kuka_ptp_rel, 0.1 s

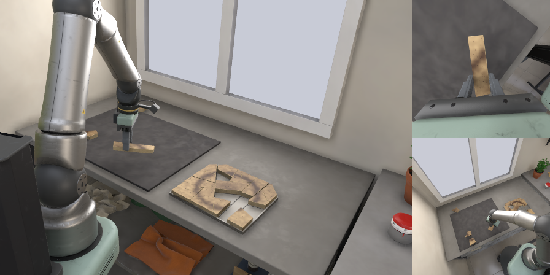R joints -4 19 -3 121 5 42 76, 452 24 78, -3 5 -100, -98 -20 2, 35. Torso joints 532. Base. Camera -553 -440 685, 87 17 -46, 22 -97 6

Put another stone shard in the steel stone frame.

PTP_REL {A1 1.22, A2 -0.67, A3 -2.08, A4 1.19, A5 0.75, A6 -0.68, A7 2.82}
GRIP(0.1)
